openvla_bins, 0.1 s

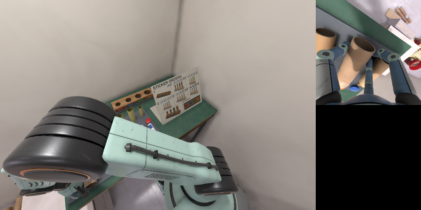R -364 393 527, -1 63 77, -83 43 -36, 43, tips 0 -55 148, 13 10 147, -13 10 146. Base. Camera 700, 0 -63 -77

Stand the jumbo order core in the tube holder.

130 116 119 128 128 128 50 128 128 128 128 128 128 128 128 128 128 128 128
